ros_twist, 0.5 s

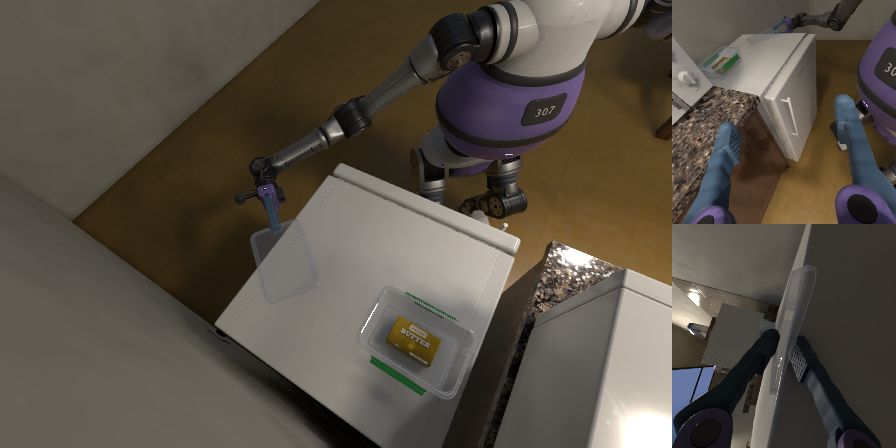R 271 -794 6, 100 6 0, 0 0 -100, 13. L 476 110 235, -23 -89 -39, -97 23 4, 100. Camera 739 -667 748, -50 4 -86, 22 97 -9

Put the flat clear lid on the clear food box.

right_twist: {linear: {x: 0.002, y: 0.002, z: 0.061}, angular: {x: 0.00, y: 0.00, z: 0.00}}
right_gripper: {position: 0.000}
left_twist: {linear: {x: 0.000, y: 0.000, z: 0.000}, angular: {x: 0.00, y: 0.00, z: 0.00}}
left_gripper: {position: 0.100}
